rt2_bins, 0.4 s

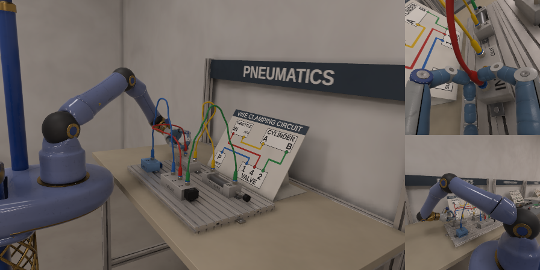R 572 70 99, 18 -93 -33, -51 19 -84, 10, tips 0 -12 131, 16 7 133, -8 0 127. Base. Camera -74 -1022 461, 54 81 -23, 84 -54 6

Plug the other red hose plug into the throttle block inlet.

0 128 126 125 128 128 128 255 128 129 128 127 127 127 128 128 128 128 128 128
